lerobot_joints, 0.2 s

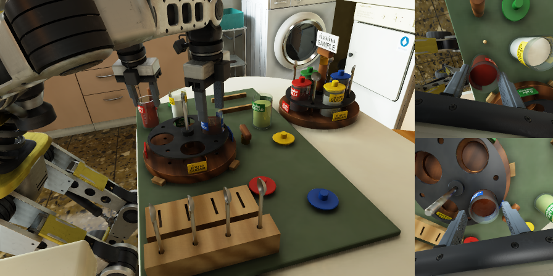R joints 111 20 -106 85 -69 84 -85, 476 -66 121, 0 0 -100, 56 83 0, 62. L joints 132 20 -121 128 -65 66 -15, 299 85 90, 4 13 -99, 97 -26 0, 51. Torso joints 263. Base. Camera 464 -627 400, -1 85 -53, 100 -5 -8
{"right_j1.pos": 111.1, "right_j2.pos": 20.4, "right_j3.pos": -106.1, "right_j4.pos": 84.8, "right_j5.pos": -69.2, "right_j6.pos": 83.7, "right_j7.pos": -85.3, "right_grip.pos": 56, "left_j1.pos": 132.4, "left_j2.pos": 19.8, "left_j3.pos": -120.7, "left_j4.pos": 127.6, "left_j5.pos": -64.9, "left_j6.pos": 65.5, "left_j7.pos": -14.8, "left_grip.pos": 47, "t1.pos": 262.6, "forward.pos": 0.0, "left.pos": 0.0, "turn_left.pos": 0.0}

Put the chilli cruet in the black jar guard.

{"right_j1.pos": 112.5, "right_j2.pos": 22.6, "right_j3.pos": -105.4, "right_j4.pos": 82.4, "right_j5.pos": -68.3, "right_j6.pos": 86.7, "right_j7.pos": -91.6, "right_grip.pos": 56, "left_j1.pos": 133.8, "left_j2.pos": 20.7, "left_j3.pos": -118.9, "left_j4.pos": 127.0, "left_j5.pos": -62.5, "left_j6.pos": 67.7, "left_j7.pos": -16.2, "left_grip.pos": 37, "t1.pos": 262.9, "forward.pos": -0.1, "left.pos": 0.1, "turn_left.pos": 0.0}
